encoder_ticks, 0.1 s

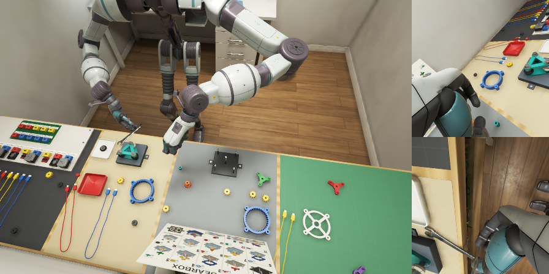R joints 4 47 -15 127 64 -47 142, 475 -136 4, 47 88 -6, -3 -5 -100, 23, tips 21 36 153, 30 80 155, 6 80 154. L joints 84 63 -69 120 59 -59 32, 655 205 172, -1 -1 -100, -88 47 0, 10, tips 24 -37 133, 26 -80 135, 9 -54 93. Torso joints 485. Base. Camera 1069 439 984, -51 -13 -85, -18 98 -4
2092,2582,1875,3491,2771,1511,3669,23,21,36,153,30,80,155,6,80,154,3006,2764,1259,3417,2722,1371,2409,10,24,-37,133,26,-80,135,9,-54,93,485,0,0,2048

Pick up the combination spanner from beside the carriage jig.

2097,2568,1868,3489,2757,1511,3676,22,21,37,153,30,78,155,6,80,155,3006,2764,1259,3417,2722,1371,2409,11,24,-36,133,25,-80,135,9,-54,92,485,0,0,2048
